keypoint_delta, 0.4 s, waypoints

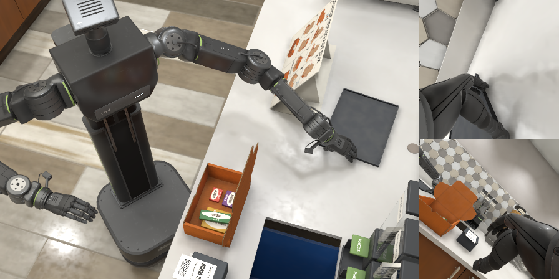R -402 1231 584, 61 76 -20, 73 -65 -23, 62, tips 13 2 105, 18 76 105, 4 77 105, -10 77 102, -23 78 91. L 420 1421 896, 16 94 30, -88 0 48, 81, tips 13 11 103, 18 -89 104, 4 -90 105, -11 -90 103, -23 -87 86. Base. Camera 2323, -3 83 56, 100 3 0

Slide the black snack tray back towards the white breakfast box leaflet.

R500500500498503501504497499t500500500i500501500m500500500r500501500l500500501 L537500533485500493496499517t500500500i500500500m498500500r500500500l500499499 B500500500
